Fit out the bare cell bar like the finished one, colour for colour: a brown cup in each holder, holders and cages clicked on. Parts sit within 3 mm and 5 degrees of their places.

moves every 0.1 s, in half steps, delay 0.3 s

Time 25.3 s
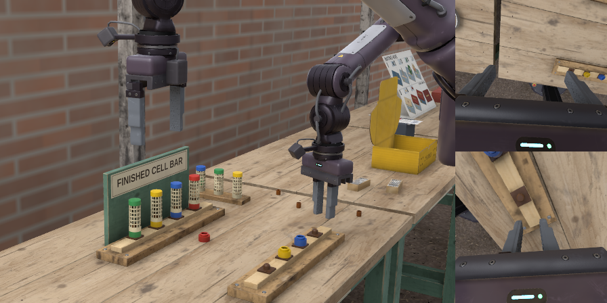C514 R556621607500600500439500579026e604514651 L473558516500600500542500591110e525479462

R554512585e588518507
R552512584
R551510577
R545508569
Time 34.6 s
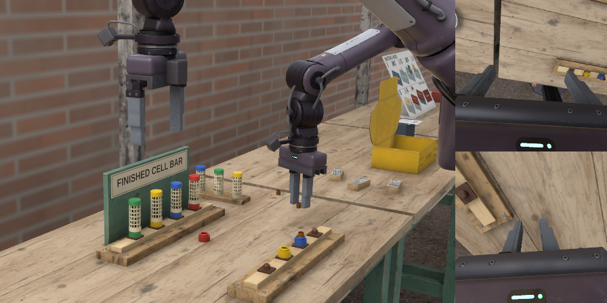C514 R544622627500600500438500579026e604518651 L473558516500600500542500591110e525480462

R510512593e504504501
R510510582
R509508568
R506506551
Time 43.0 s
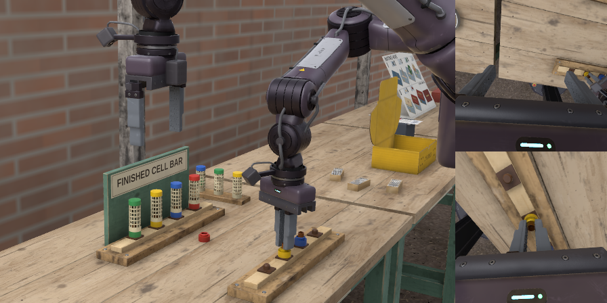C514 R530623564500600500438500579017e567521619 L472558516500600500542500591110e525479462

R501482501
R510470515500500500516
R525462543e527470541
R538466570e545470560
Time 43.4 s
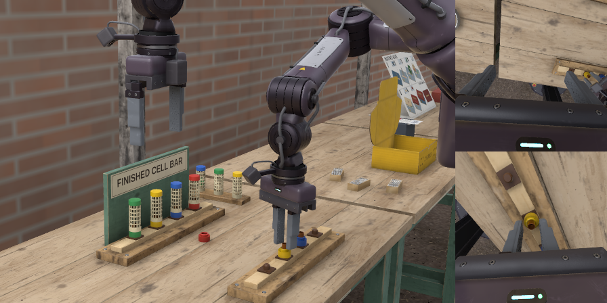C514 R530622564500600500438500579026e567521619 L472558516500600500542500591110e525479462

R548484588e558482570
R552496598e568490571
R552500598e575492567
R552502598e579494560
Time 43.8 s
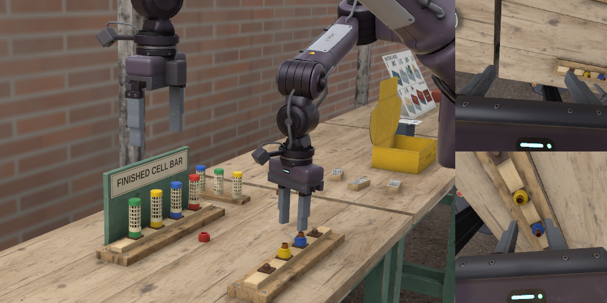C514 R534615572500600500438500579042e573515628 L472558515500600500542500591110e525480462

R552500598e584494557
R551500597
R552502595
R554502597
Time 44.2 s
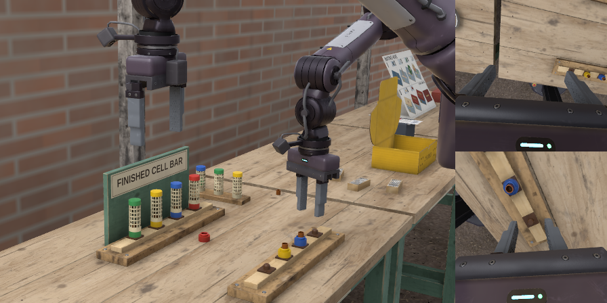C514 R547615597500600500438500579042e590513643 L472558516500600500542500591110e525480462

R552500598
R551500597
R551500597
R552502595
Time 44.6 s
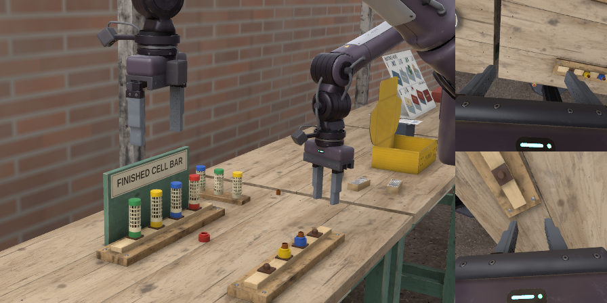C514 R558615619500600500438500579042e612513654 L473558516500600500542500591110e525479462

R552500595
R552500595
R549500595
R549500595
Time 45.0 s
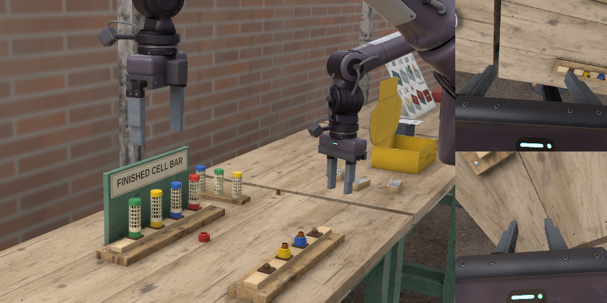C514 R569616640500600499438500579042e633516657 L473558516500600500542500591110e525479462

R551500597
R551500594
R551500594
R551500594
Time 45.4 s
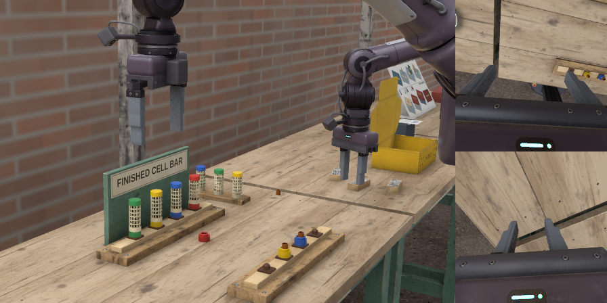C514 R581616662500600499438501579042e648519655 L473558516500600500542500591110e525479462

R551498594
R549498595
R549500595
R548500591
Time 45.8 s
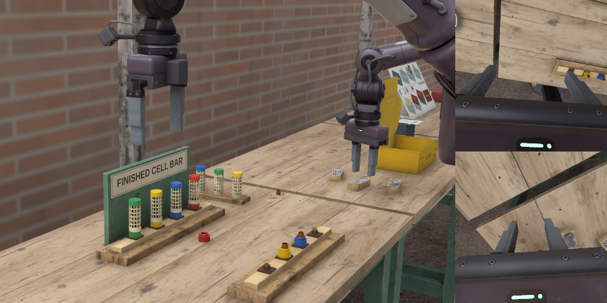C514 R592617684500600499438501579042e654521653 L473558516500600500542500591110e525479462

R546498584
R542498574
R533498563
R526498548
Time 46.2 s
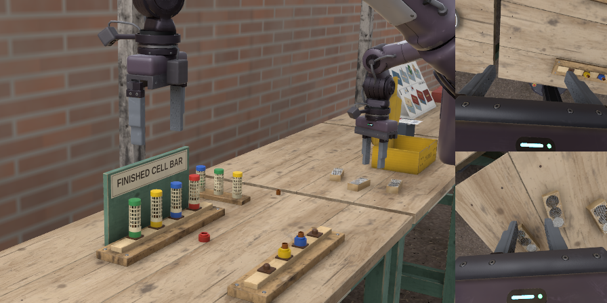C514 R603617705500600499438501579042e651521654 L473558516500600500542500591110e525479462

R517498531
R510498515
hold
R503496497
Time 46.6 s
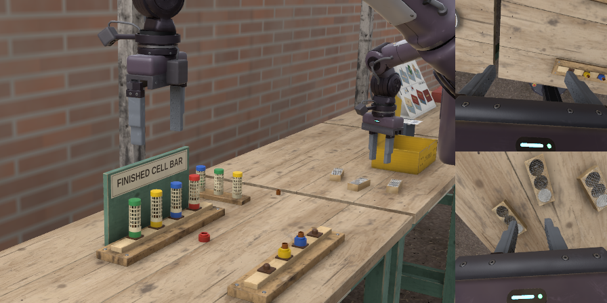C514 R610617719500600500438500579042e642522656 L473558516500600500542500591110e525479462

hold
hold
hold
hold
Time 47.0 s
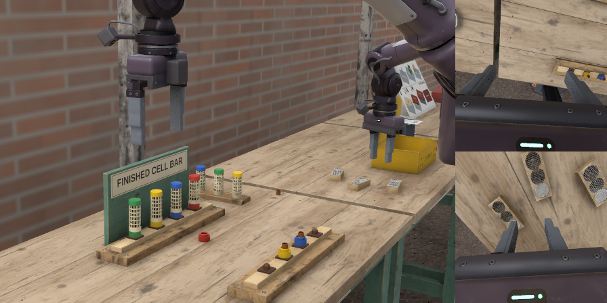C514 R611617720500600500438500579042e640522656 L473558516500600500542500591110e525479462

R500496494
R500496492
hold
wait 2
B500500501
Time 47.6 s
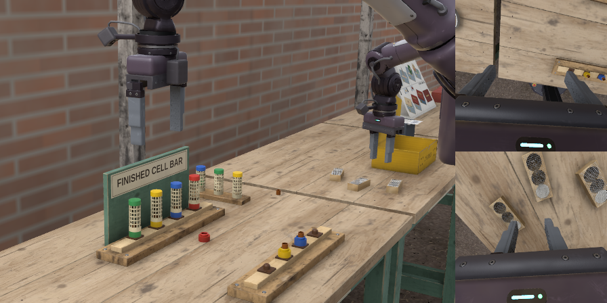C514 R610617720500600500438500579042e641522656 L473558516500600500542500591110e525479462

B502497508
B506493521
B511488534
B514484546
B517480556
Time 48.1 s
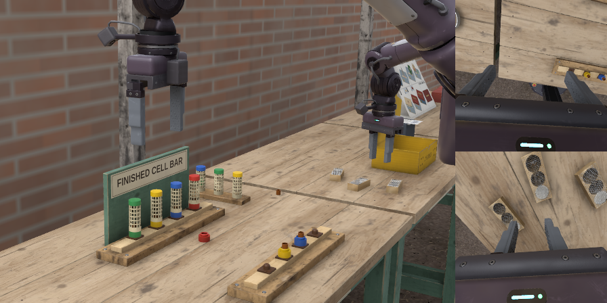C514 R610617720500600500438500579042e640522657 L473558516500600500542500591110e525479462

B520478564
B522476569
B523475572
B523475573
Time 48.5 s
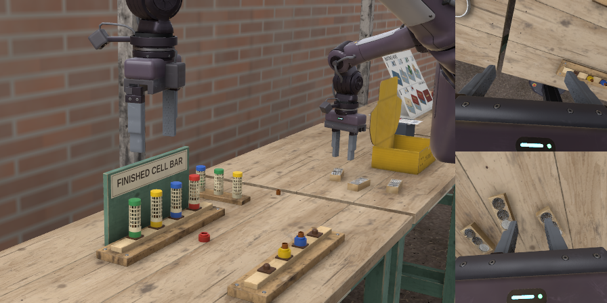C514 R584617724500600500429500571042e618522666 L472558505500600500531500595110e532479458

B522476571
B520478566
B518480559
B515483550
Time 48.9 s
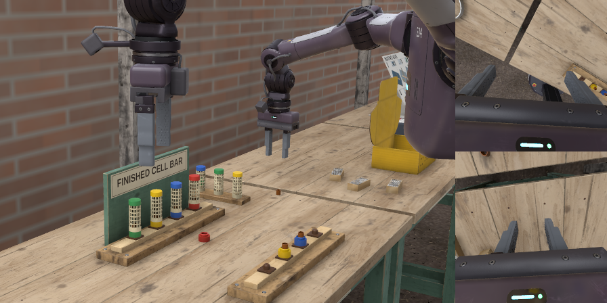C514 R531617724500600500414500551042e582522675 L475558485500600500507500600110e543479453

B512487539
B508491527
B504495514
hold
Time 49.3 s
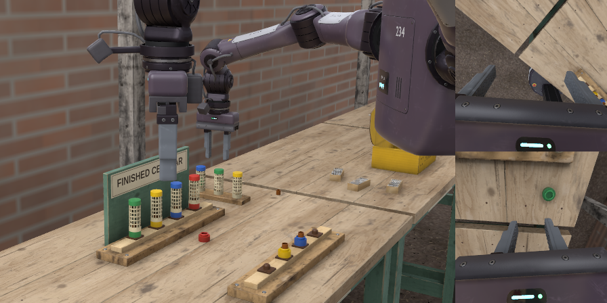C514 R491617714500600500406500535042e551522677 L481558469500600500488500599110e554479450

hold
hold
hold
hold
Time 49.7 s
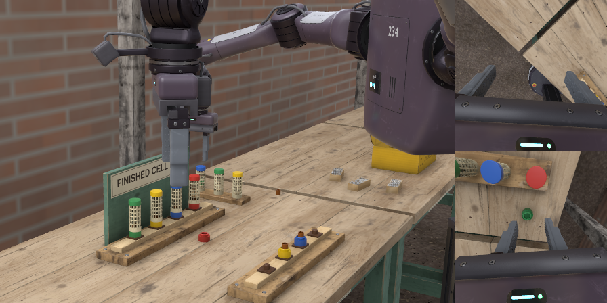C514 R480617710500600500404500530042e542522676 L483558465500600500483500598110e557479450

R504512501
R509526503
R511534505
R511534505
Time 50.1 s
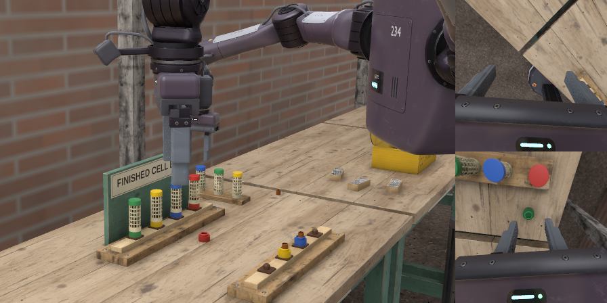C514 R481617710500600500405500530042e542522676 L483558465500600500483500599110e557479450

R509528503
R506518500
hold
hold
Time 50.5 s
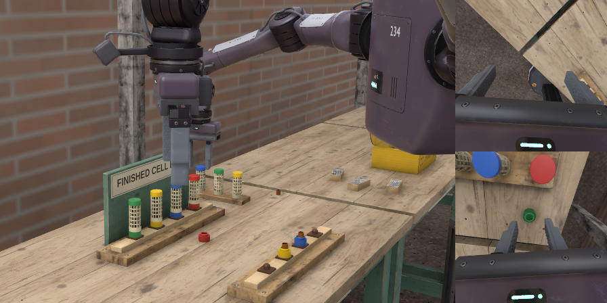C514 R482625712500600500405500530042e540524675 L483558465500600500483500599110e557479450

hold
hold
hold
hold
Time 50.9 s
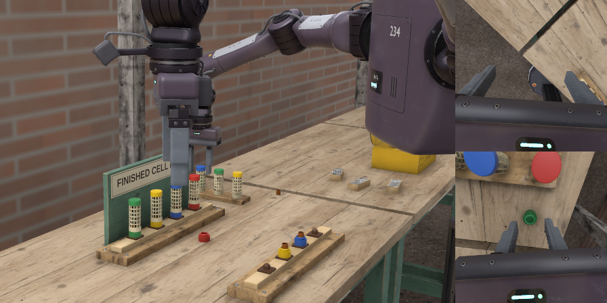C514 R482627712500600500405500530042e540525675 L483558465500600500483500599110e557479450

R503498500
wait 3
R504516496
R504534493
R504534493
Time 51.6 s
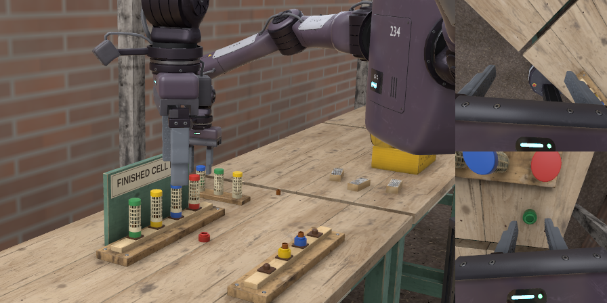C514 R483627712500600500405500530042e540526674 L483558465500600500483500599110e557479450

R504522496
R503508497
hold
hold
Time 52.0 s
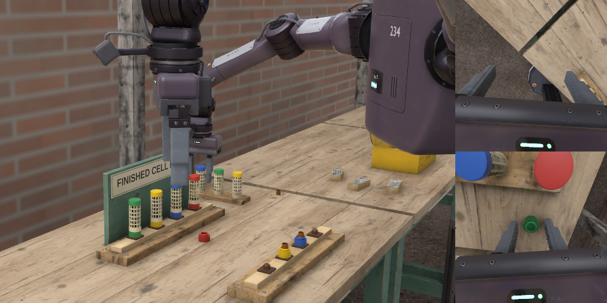C514 R483634712500600500405500530042e538528673 L483558465500600500483500599110e557479450

R504498499500500500460
R503498500500500500460
R503498500500500500460
hold
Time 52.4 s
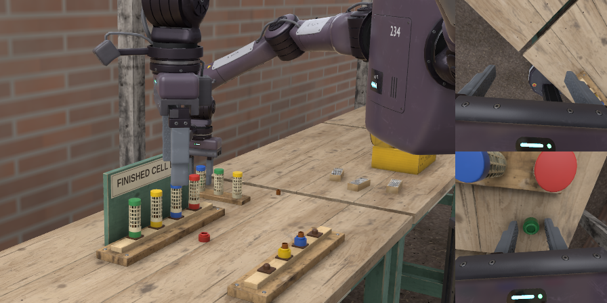C514 R483635711500600500405500530042e538529673 L483558465500600500483500599110e557479450

hold
R503496497500500500474
R503492497
R503478497
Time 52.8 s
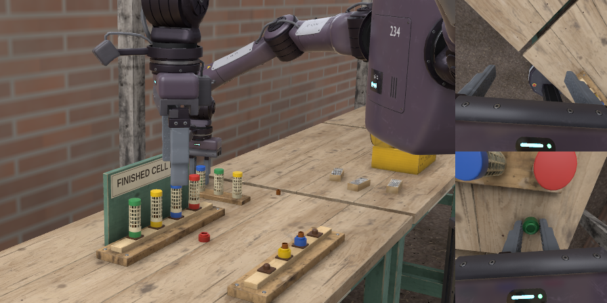C514 R483635712500600500405500530025e538529673 L483558465500600500483500599110e557479450

R504458496
R507436479
R512424459
R519424437
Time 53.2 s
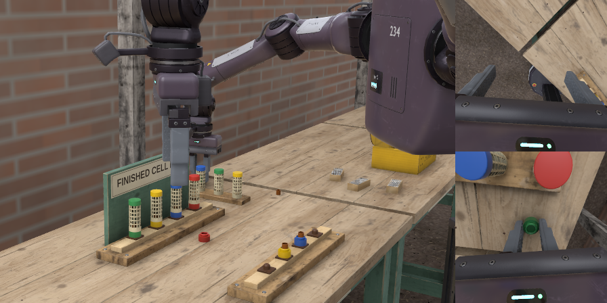C514 R483632712501600500405501530024e538528673 L483558465500600500483500599110e557479450

R523434419500500500500
R524452406
R524470398
R525484394
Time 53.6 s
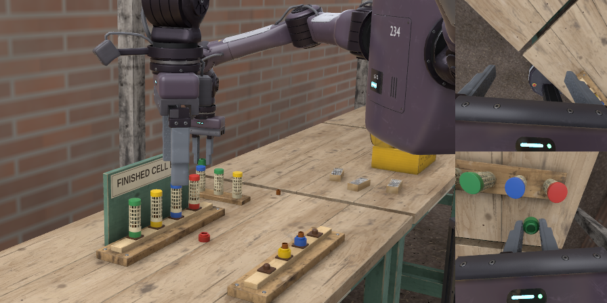C514 R485616701500600500405500530024e550522679 L483558465500600500483500599110e557479450

R525494391
R528498391
R527498392
R528498394 L504498499
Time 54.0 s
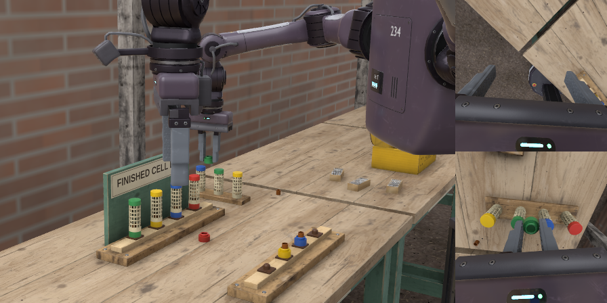C514 R490611679500600501405500530024e561522683 L483558465500600500483500599110e556479450

R528498394
R527498392
R527500392
R527500392e446490484 Le494502503
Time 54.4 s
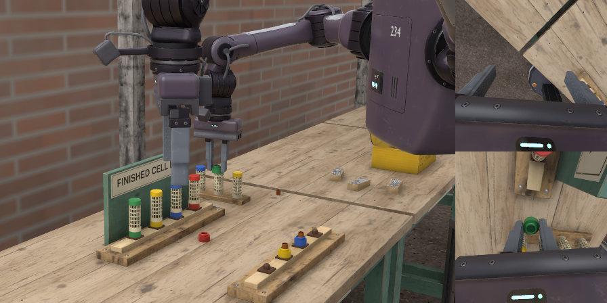C514 R496611655500600501405500530024e562522683 L483558465500600500483500599110e556479450

R527502392e436486477
R524500395e429486473
R528502394e420488462
R527502392e413488452
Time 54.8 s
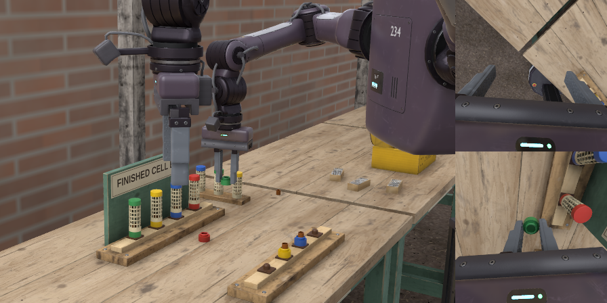C514 R501611631500600500405500530024e553521681 L483558465500600500483500599110e556479450

R525502394e410490441
R525500394e410492429
R528500394
R527500392
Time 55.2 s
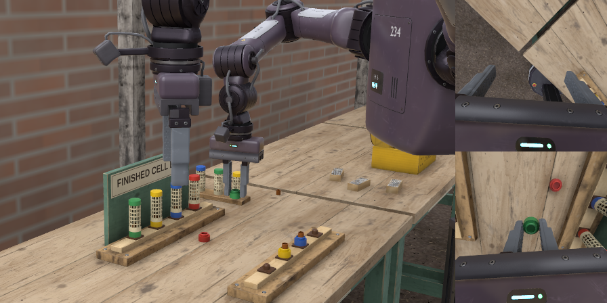C514 R507612608500600500405500530024e536518673 L483558465500600500483500599110e557479450

R527502392e424492398
R527502395e433482388
R525500396e446492386
R524500401e459502393
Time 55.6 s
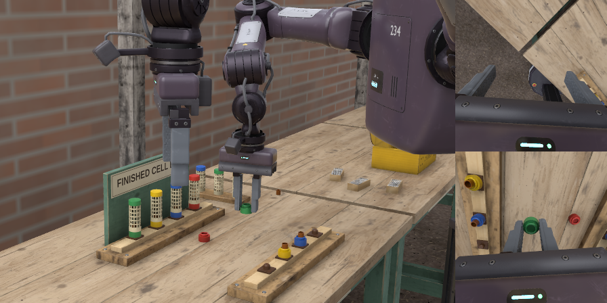C514 R512612584500600500405500530024e517518655 L483558465500600500483500599110e557479450

R526502408e470496399
R522502423e483484405
R516500438e490490427
R511498457
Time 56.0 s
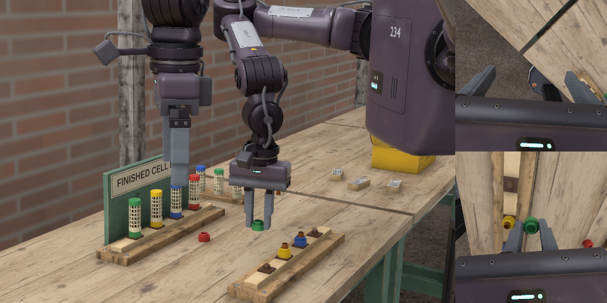C514 R517613561500600501405500530024e505516630 L483558464500600500483500599110e557479450

R510500476
R504500490
hold
hold
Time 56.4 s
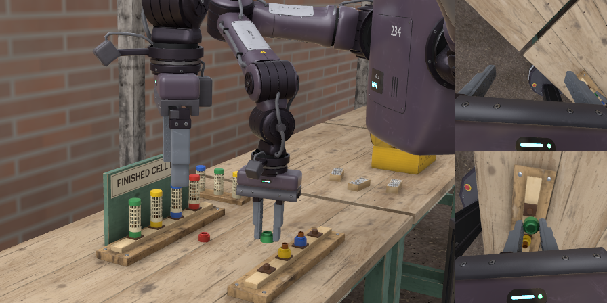C514 R520613548500600500405500530024e502514613 L483558464500600500483500599110e557479450

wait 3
R501500504
R500500506
R500500506
hold
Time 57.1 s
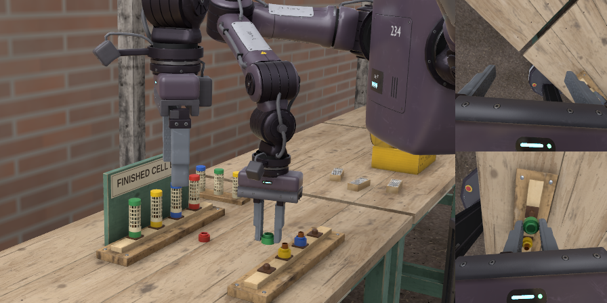C514 R520613547500600500405500530024e502514612 L483558464500600500483500599110e557479450

hold
R503518503
R504538504
R504544504
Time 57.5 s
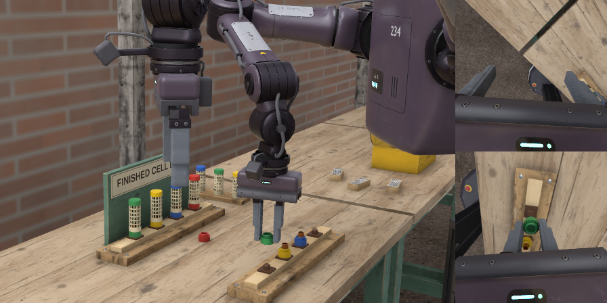C514 R520613548500600500405500530024e502515613 L483558464500600500483500599110e557479450

R500538503
R500526503
R503516503
R503514503
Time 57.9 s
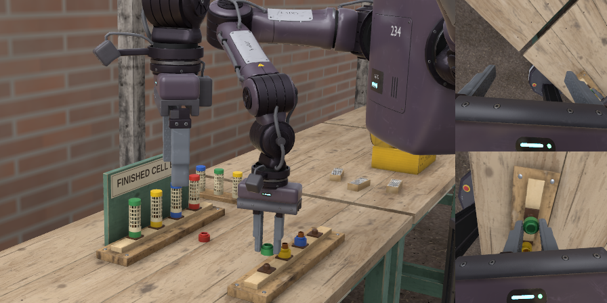C514 R520620548500600500405500530024e502519612 L483558464500600500483500599110e557479450

R501514501
R501516504
R501522504
R501526504e500510494
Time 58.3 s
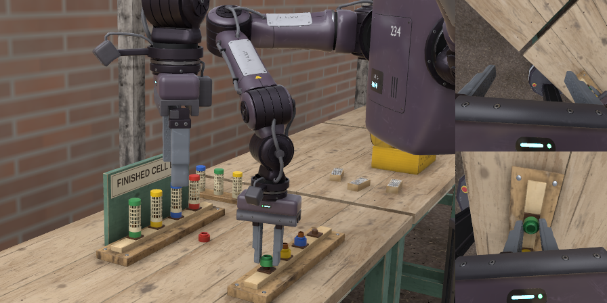C514 R520625548500600500405500530024e502522611 L483558464500600500483500599110e557479450

R501530504
R501524504
hold
hold
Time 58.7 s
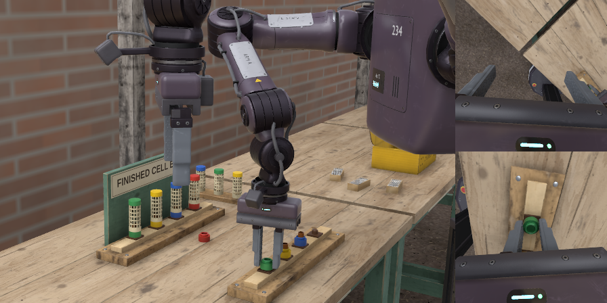C514 R520626548500600500405500530024e502523610 L484558465500600500483500599110e556479450

R501512504
R501504504
R501498504
R501494504
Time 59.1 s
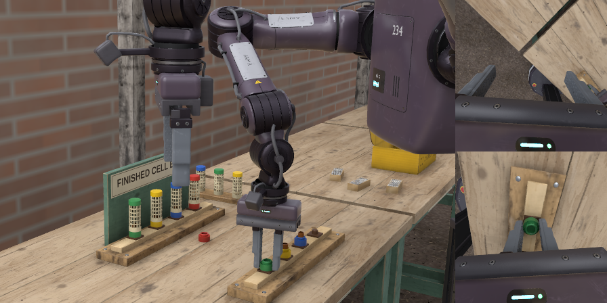C514 R520627548500600500404500530024e502523610 L483558464500600500483500599110e556479450

hold
hold
hold
hold
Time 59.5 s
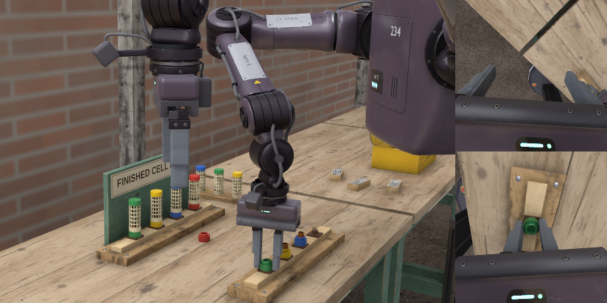C514 R520627548500600500404500530024e502523610 L483558464500600500483500599110e557479450

R501494504500500500518
hold
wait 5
R503496503
hold
